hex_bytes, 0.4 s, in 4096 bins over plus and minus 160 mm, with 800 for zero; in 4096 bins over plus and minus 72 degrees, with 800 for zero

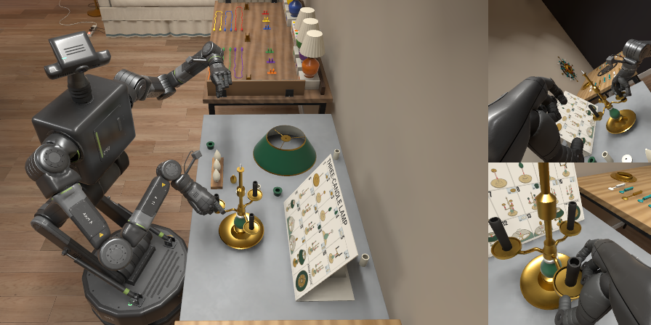R -95 1055 897, 42 85 31, 60 -1 -80, 30, tips 15 17 107, 16 79 109, 6 44 63, -10 43 57, -21 42 52. L -99 855 1285, 15 76 -63, -18 65 74, 38, tips 15 -11 114, 15 -83 114, 6 -44 74, -10 -40 66, -21 -39 59. Base. Camera 1197, 0 69 73, 100 0 0

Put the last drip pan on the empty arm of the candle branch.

7B1801887800800800D718008008008008008008008008008008008008008008008008008008008008009C0800800800800800800800800800800800800800800800800800800
